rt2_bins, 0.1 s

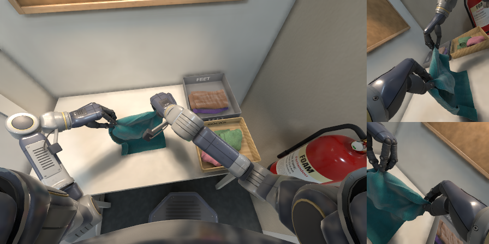R 454 103 1026, 34 22 -91, 77 48 41, 3, tips 16 39 125, 21 58 126, 4 55 126, -13 49 122, -28 51 109. L 410 282 1006, 24 -34 -91, -54 73 -41, 2, tips 18 -36 125, 22 -52 126, 4 -54 126, -13 -47 121, -28 -49 109. Base. Head 0 58. Camera 102 1 1508, 53 0 -85, 0 -100 0

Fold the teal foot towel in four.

0 134 129 123 128 128 128 255 128 128 128 128 128 128 128 128 128 128 128 128 128 128 128 133 129 123 129 129 128 255 128 128 128 128 128 128 128 128 128 128 128 128 128 128 128 128 128 128 128 128
